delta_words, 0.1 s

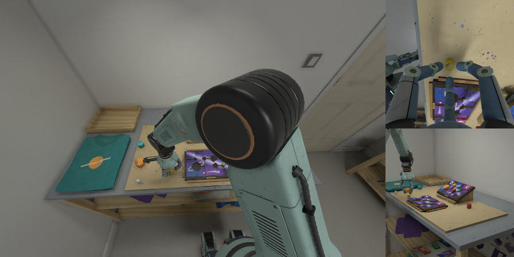R -110 613 287, 1 100 0, 34 0 94, 31, tips 0 -23 146, 20 12 146, -20 12 146. Base. Camera 678, 0 74 68, 100 0 0

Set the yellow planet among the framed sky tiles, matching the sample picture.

R down 11 open 1t500500500i500499500m500499500 B500500500
